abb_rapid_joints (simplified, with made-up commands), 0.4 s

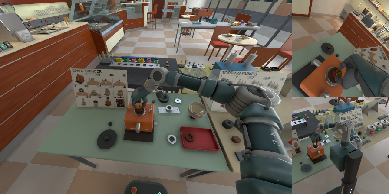R joints 87 27 -90 94 111 -60 -42, 481 78 188, 0 -1 -100, -21 98 0, 9, tips 15 30 124, 16 64 125, 7 45 63, -10 42 56, -22 42 51. Torso joints 691. Base. Head 6 46. Camera 135 6 633, 69 7 -72, 10 -99 0
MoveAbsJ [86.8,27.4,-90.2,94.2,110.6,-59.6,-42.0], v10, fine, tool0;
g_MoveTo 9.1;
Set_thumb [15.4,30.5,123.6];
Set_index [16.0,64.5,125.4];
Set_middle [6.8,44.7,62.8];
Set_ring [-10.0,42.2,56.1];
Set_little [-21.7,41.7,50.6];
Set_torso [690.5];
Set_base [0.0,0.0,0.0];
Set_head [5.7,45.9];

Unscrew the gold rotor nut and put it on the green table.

MoveAbsJ [85.6,11.8,-87.2,70.8,122.2,-93.7,-93.9], v300, fine, tool0;
g_MoveTo 0.0;
Set_thumb [17.3,47.0,118.2];
Set_index [18.3,46.4,119.2];
Set_middle [6.8,44.2,63.0];
Set_ring [-10.1,42.4,55.9];
Set_little [-21.3,41.7,50.5];
Set_torso [689.2];
Set_base [0.1,0.0,0.0];
